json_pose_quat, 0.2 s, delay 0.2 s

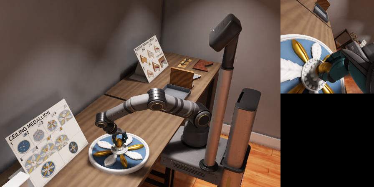R 443 134 77, 0 0 -100, -55 -84 0, 25, tips 12 19 104, 18 57 105, 4 56 105. Base. Camera -243 1328 1146, 38 -79 -48, -89 -45 4
{"arm": {"position": [0.443, 0.134, 0.077], "rotation": [0.002, 0.959, -0.284, -0.001], "gripper": 0.025, "thumb": [0.012, 0.019, 0.104], "index": [0.018, 0.057, 0.105], "middle": [0.004, 0.056, 0.105]}, "base": [0.000, 0.000, 0.000]}

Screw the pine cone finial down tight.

{"arm": {"position": [0.443, 0.134, 0.078], "rotation": [0.004, 0.899, -0.438, -0.002], "gripper": 0.029, "thumb": [0.013, 0.017, 0.104], "index": [0.018, 0.060, 0.105], "middle": [0.004, 0.058, 0.106]}}
